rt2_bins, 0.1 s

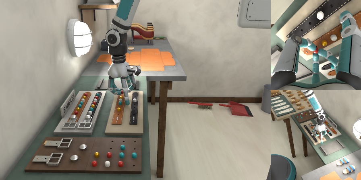R 600 0 19, -5 -2 -100, 91 42 -6, 10, tips 0 -13 131, 89 -29 145, 7 10 131, -8 10 131, -90 -30 145. Base. Camera 134 798 437, 41 -82 -40, -90 -44 -1

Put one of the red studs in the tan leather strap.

0 128 128 128 128 128 128 255 128 128 128 128 128 128 128 128 128 128 128 128 128 128 128 128 128 128
